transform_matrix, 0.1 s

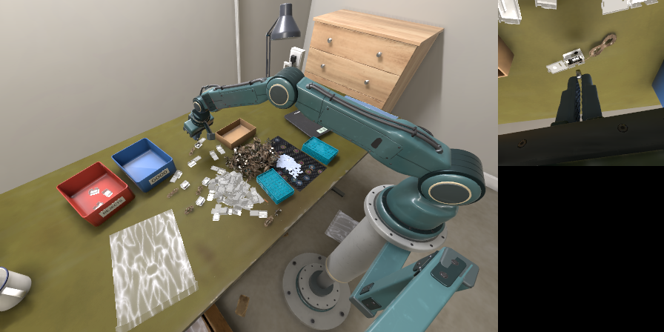R 720 176 810, 44 6 -90, -13 99 0, 5. Camera 78 448 1364, 49 -44 -75, -67 -75 0
matrix: -0.888 -0.133 0.440 0.720 -0.120 0.991 0.057 0.176 -0.444 -0.003 -0.896 0.810; gripper: 0.005

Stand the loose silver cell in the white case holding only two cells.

matrix: -0.834 -0.281 0.475 0.733 -0.245 0.960 0.138 0.167 -0.495 -0.001 -0.869 0.800; gripper: 0.006
